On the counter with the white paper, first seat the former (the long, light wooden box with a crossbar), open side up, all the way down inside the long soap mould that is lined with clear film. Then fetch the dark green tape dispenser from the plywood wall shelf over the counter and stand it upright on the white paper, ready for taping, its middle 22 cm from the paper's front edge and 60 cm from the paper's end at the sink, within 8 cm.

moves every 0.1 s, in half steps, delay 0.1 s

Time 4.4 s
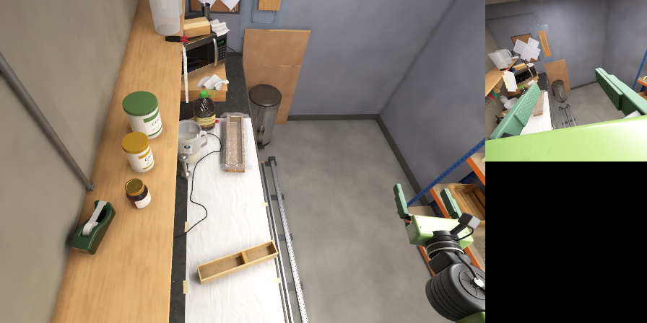C553 R625641341515510598599490486104e656632171

hold
B503500505
B511500517
B522500533
B532500548
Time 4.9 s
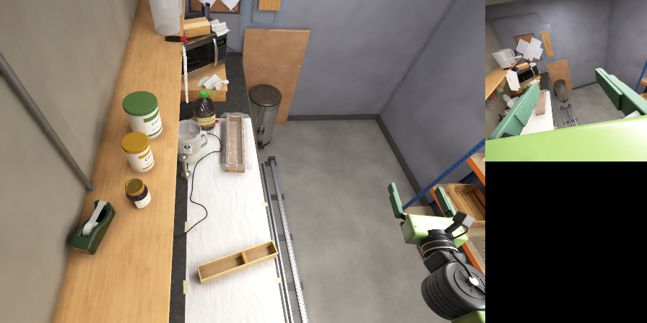C553 R619641343511510599599490490104e656632173

B540499559
B544497566
B545495568
B543493565
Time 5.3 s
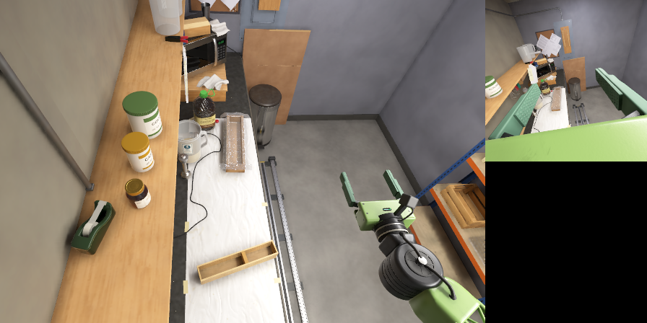C553 R586641352493510599599490508104e654632189

B537491558
B529491547
B520494532
B509497516
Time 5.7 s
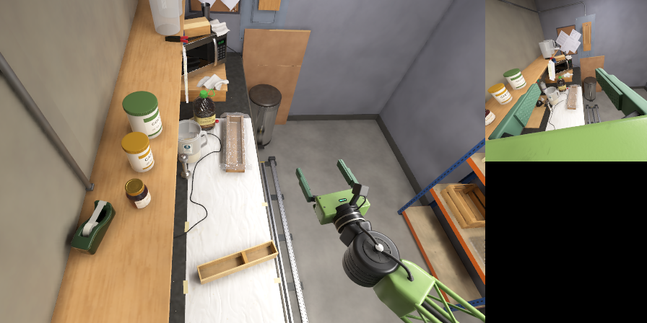C553 R559641355477510597597490524104e651632207

hold
hold
hold
hold
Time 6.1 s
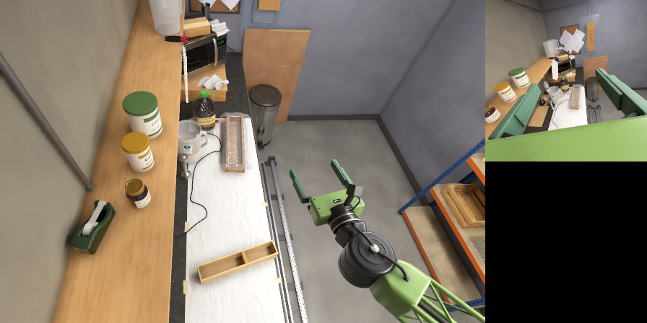C553 R557641354475510596596490526104e651632209

hold
hold
hold
hold
hold
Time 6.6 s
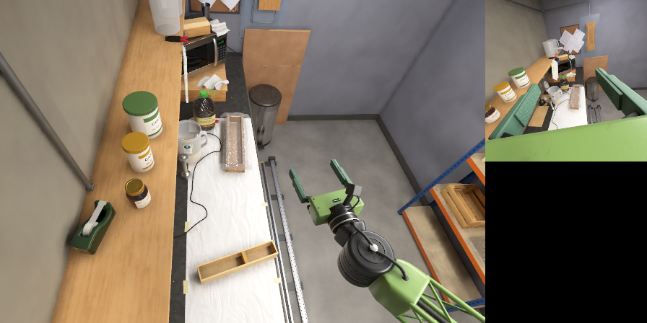C553 R557641355475510596596490526104e651632209

R496526501
R491554503498500500497
R485582504494500499500
R483600503490498498493
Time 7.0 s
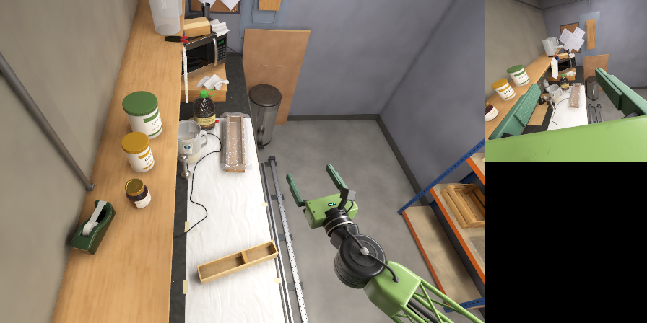C553 R556649355475511596596490526101e650632210

R481610505486498498500
R481612505482498497495
R481614503480498497500
R483614503478498496495
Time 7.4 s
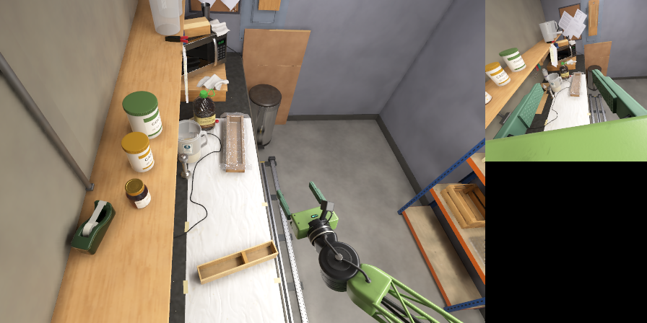C553 R551673356474522594596492528092e646632215

R483614503476498496500
R483614503477498494494
R484614501479498494500
R482614501478498496495
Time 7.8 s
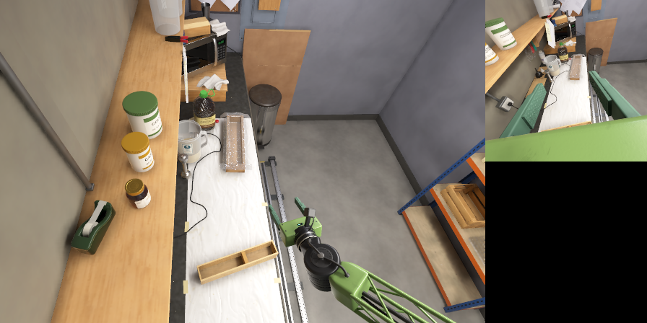C553 R548697357474538589595493530080e640632221

R482614501476500496500
R482614501477500494495
R484612501479498494500
R484612501478498496495
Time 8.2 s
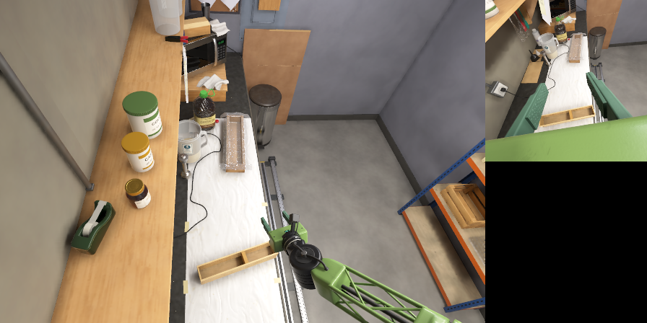C553 R544722357475553581595495532070e631633231

R484614501478498496500
R484612499479498494495
R484612499479498494500
R484612499479500494500
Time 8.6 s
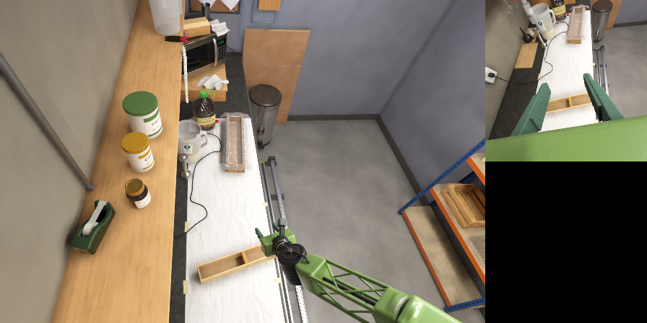C553 R540747357476566572594497534060e620635243

R484612501477500494500
R484612499477498494500
R484612499479498494500
R484612499479500494500
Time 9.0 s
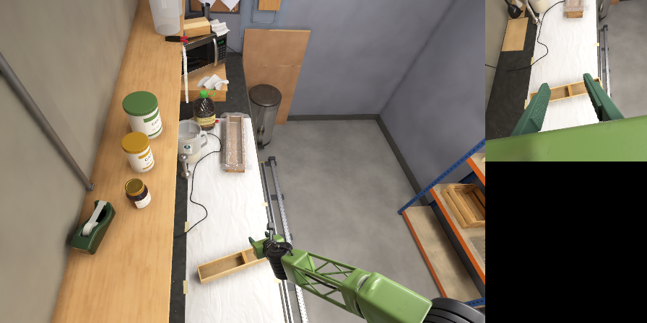C553 R537771357479577560594499535060e607640257

R484612499479500494500
R486610498479498494500
R484610497481498493500
R484608499485500495500
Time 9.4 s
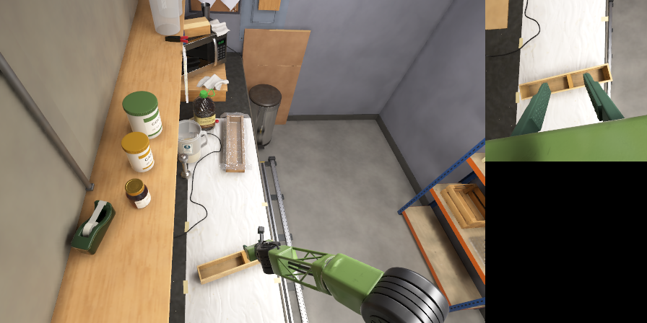C553 R533796357482587547593500536060e593648273

R484602501488500496500
R488592502492500497500
R490570500496500499500
R492546499
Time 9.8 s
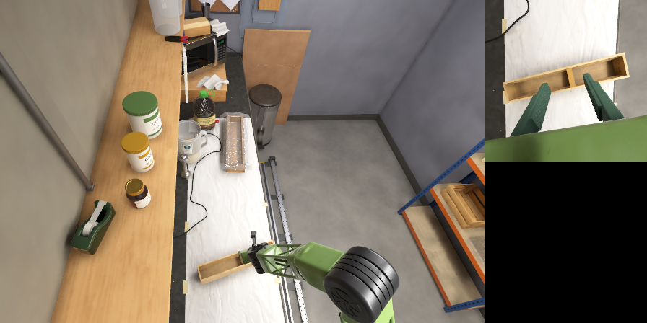C553 R530817357485590540593500536060e579659288

R498520500
hold
hold
R500498500
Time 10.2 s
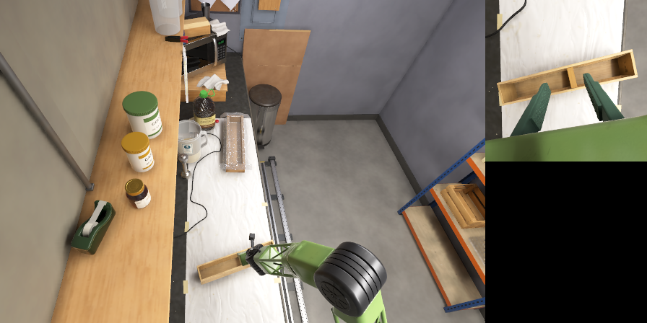C553 R529821357485591540593500536060e576662292

R500504502
R501520506
R500540512498500500496
R499556516
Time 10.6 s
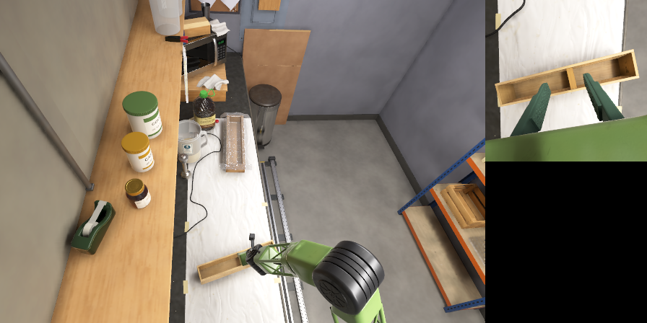C553 R529824358485591540593500536059e575663293

R501562518
R501564516
R498568510
R499568504
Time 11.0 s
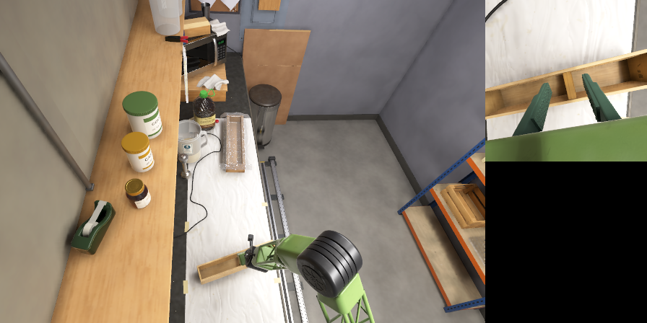C553 R529838362485591539593500536056e569672303

R500560502
R502550502
R500542500
R500532498
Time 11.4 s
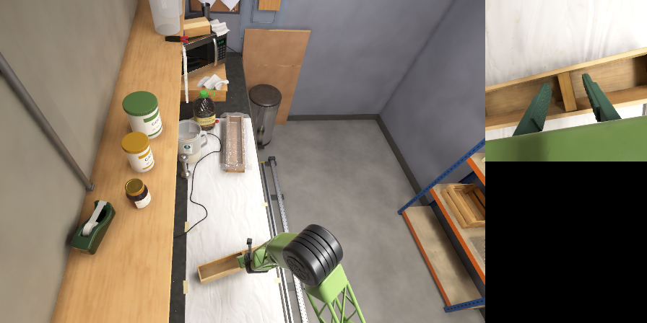C553 R529851362485591539593500535056e562682311

R500516500
hold
hold
R500500500500500498460
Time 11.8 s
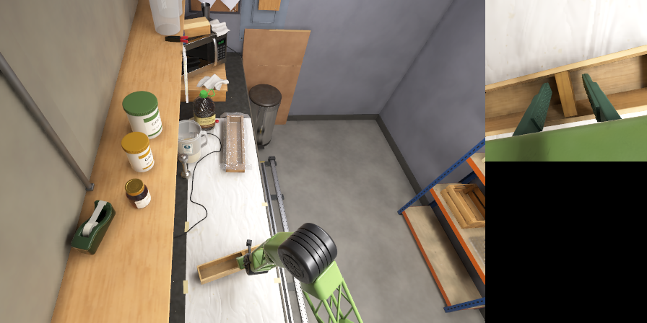C553 R529854362485591539593500536056e560685313

R500500500500500498460
R500500498500500500460
R500500500500500500460
hold
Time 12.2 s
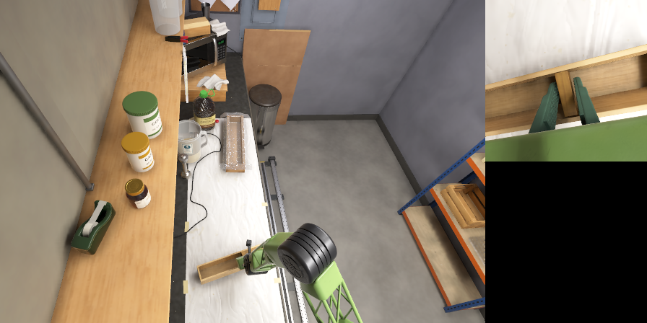C553 R529854362485591539594500535020e559685313

R500500500
hold
hold
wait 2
R500478500
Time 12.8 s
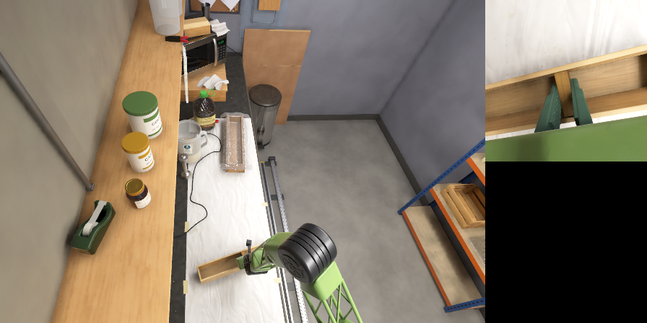C553 R529854362485591539593500535017e559685313

R500456500
R500430498
R500414500500500502500
R498418500
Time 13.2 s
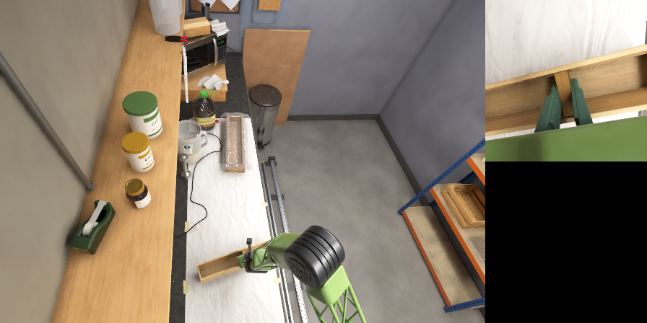C553 R529845362486591539593499536017e564679308

R498432500
R498446502
R500454500
R500466500
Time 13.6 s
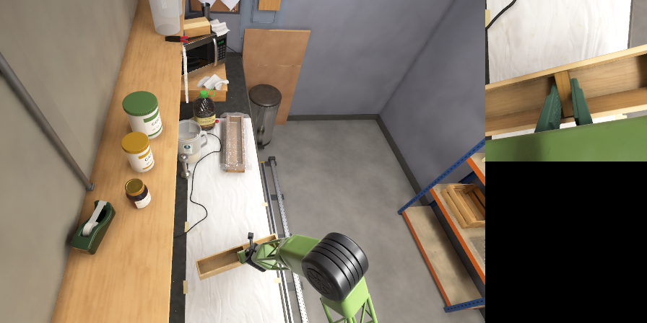C553 R529830362486591539593500536017e571669300

hold
hold
R500498500
hold
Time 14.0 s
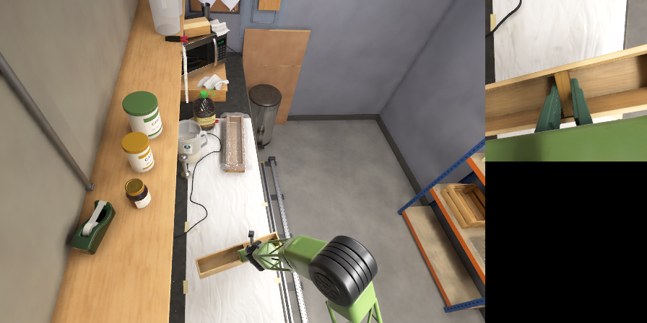C553 R529826362485591539593500536017e574666297

hold
B502500499
B507497497
B516493493
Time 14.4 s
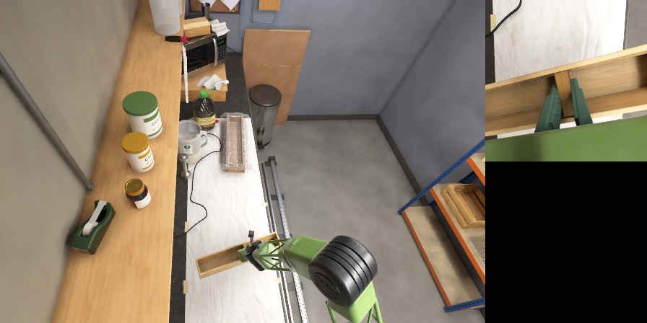C553 R529826362485591539593500536017e573666297

B526490488
B535487484
B543485481
B549482478
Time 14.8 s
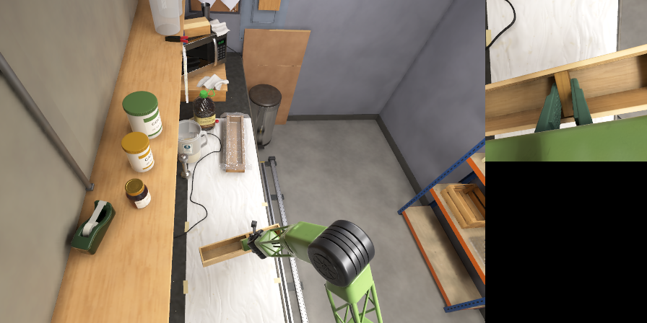C553 R533826377487591540595500532017e575666311

B554481476
B559482474
B562481473
B563482473
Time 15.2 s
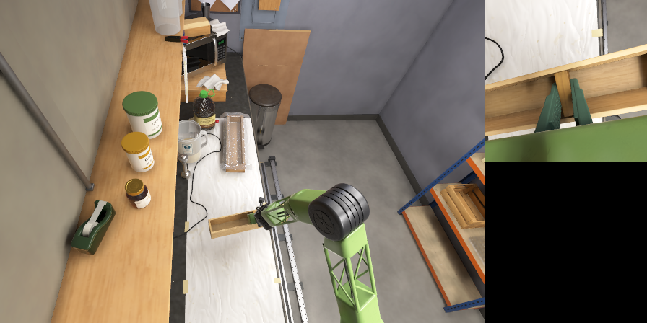C553 R542826409490591540597500526017e580666340

B563484472
B562485473
B559488475
B555490477
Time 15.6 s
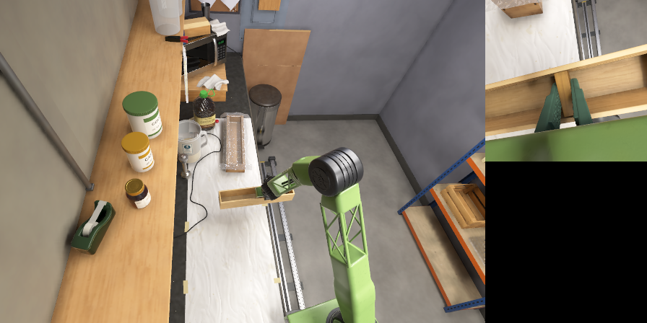C553 R554826446493591541598500517017e585666374

B548491479
B541494482
B533496486
B524497490
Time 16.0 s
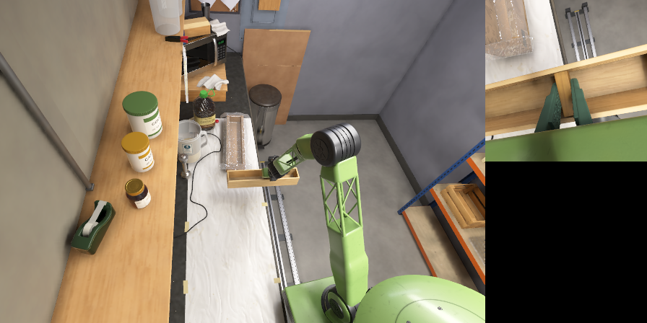C553 R564826473496591541599500511017e590666399

B515498493
hold
hold
hold
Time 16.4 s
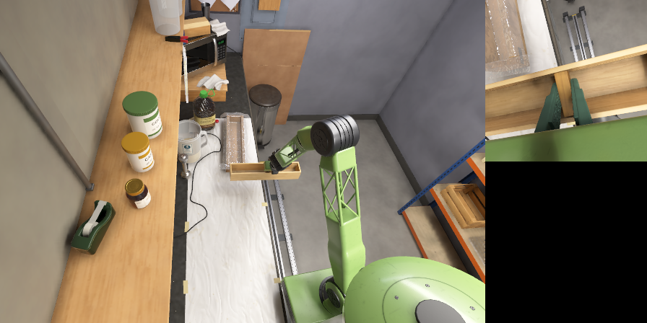C553 R567826482497591541600500509017e592666408

hold
hold
hold
R488488522504498503500
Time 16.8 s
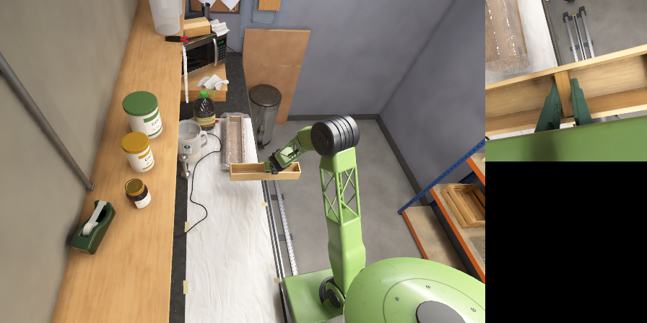C553 R567826482497591542600500509017e591666407

R474478546505494507500
R461472563504484511500
R453466573506472513500
R451464573506468513500
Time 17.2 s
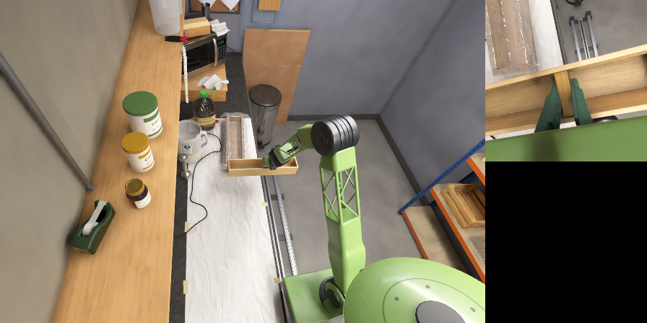C553 R561823490490590543599503515017e592667409

R454464567504466513500
R457464564502464511500
R459466564503464509500
R457472562503464509500
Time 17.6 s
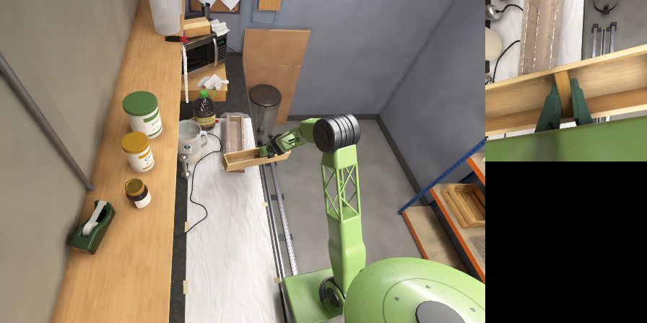C553 R552816505472587541591511540017e596669414

R460478560503464507500
R462484561503462505500
R460490558502462502500
R462496557502464502500
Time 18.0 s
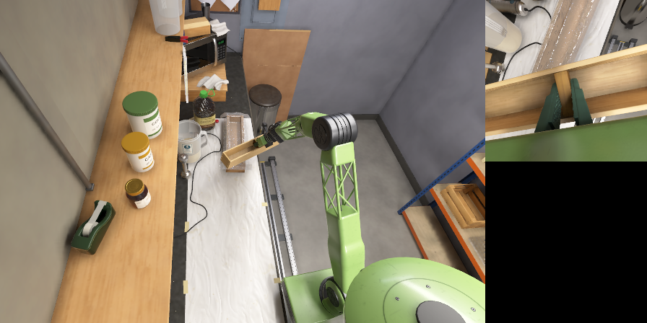C553 R543812518458585532575513564017e597675422

R464500557502464500500
R466506557502464498500
R467514555500464498500
R467520553500464498500
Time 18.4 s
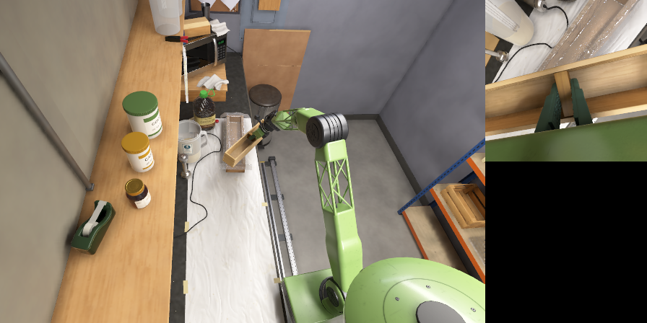C553 R534812530451585520554512583017e595686433

R467522553503466496500
R467526553503466494500
R469528554503466492500
R470530558504466490500
